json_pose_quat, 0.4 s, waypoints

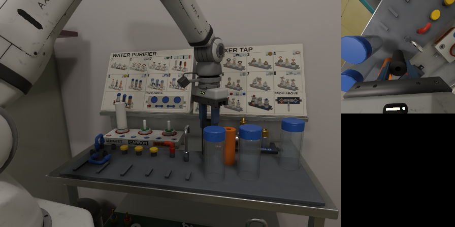R 567 -220 126, 1 0 -100, 63 77 1, 41. Camera -92 -338 343, 91 33 -25, 33 -94 -4
{"arm": {"position": [0.567, -0.220, 0.126], "rotation": [0.002, 0.336, 0.942, 0.003], "gripper": 0.041}}

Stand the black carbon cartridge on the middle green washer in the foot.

{"arm": {"position": [0.574, -0.206, 0.211], "rotation": [-0.001, 0.319, 0.948, 0.001], "gripper": 0.034}}
